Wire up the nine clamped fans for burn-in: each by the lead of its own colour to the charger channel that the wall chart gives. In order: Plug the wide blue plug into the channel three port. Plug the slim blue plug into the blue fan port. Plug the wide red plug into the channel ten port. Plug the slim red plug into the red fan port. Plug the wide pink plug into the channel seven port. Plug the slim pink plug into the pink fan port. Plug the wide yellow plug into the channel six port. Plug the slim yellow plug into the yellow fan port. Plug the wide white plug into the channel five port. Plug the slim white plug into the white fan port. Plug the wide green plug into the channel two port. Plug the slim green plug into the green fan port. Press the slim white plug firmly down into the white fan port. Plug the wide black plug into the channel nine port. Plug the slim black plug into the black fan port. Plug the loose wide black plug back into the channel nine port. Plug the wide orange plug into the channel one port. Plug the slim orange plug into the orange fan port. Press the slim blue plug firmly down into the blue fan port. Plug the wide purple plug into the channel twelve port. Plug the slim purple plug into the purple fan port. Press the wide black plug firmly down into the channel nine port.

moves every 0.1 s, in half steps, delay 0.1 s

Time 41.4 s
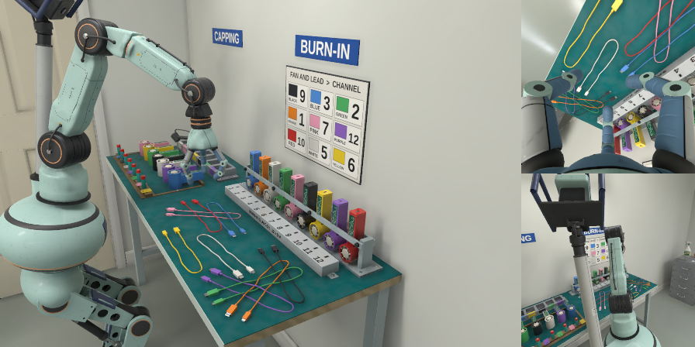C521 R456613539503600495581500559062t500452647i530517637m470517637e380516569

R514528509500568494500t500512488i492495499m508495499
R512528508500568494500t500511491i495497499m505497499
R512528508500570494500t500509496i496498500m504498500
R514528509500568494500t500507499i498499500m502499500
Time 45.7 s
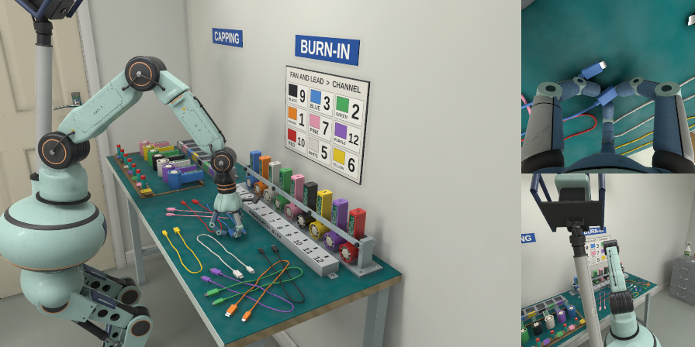C521 R474667547508599487452493412025t500480632i518510632m482510633e412541568

Rt500505500m505497500
Rt500499500i496498501m502499500
Rm500500499
Rt500501499i499499500m502499499
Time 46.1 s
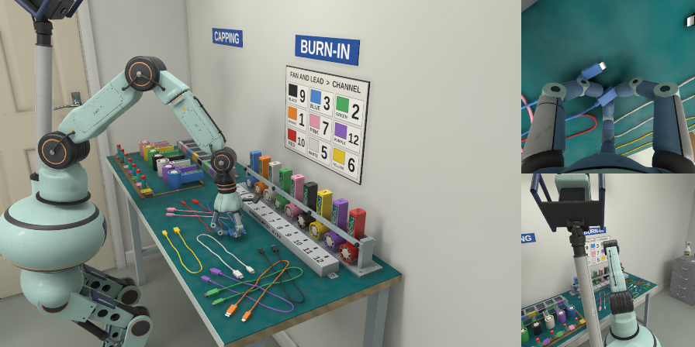C521 R474667547508599487452493412020t500482633i517510632m486508633e412541568

Rt500505498i497498499m505497497
Rt500506497i494497497m508495495
R497502503
R497494503
R499482501
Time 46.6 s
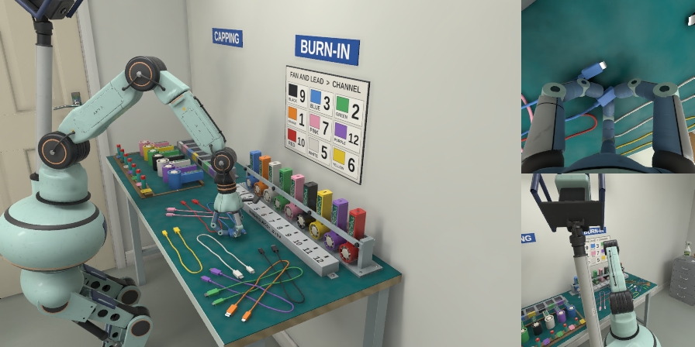C521 R474667547508599487452492412017t500484632i515509630m487508632e412541568

R500468500i497498499
R500464500t500503498i498499499m504496497
R500468500
R501476499
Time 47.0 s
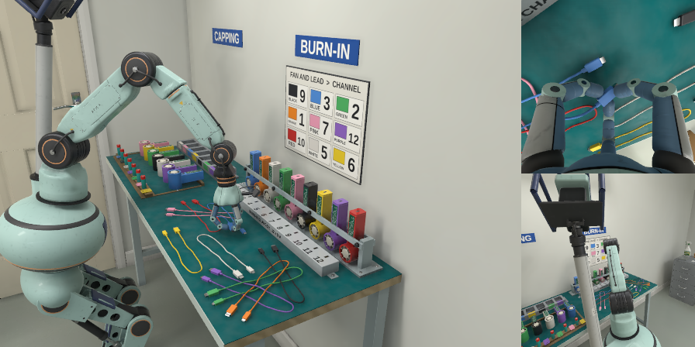C521 R474661547508599487453492412017t500484632i515509631m487508632e409538569

hold
hold
R499480501
R499452501500496500500t500504498i497499498m505495496
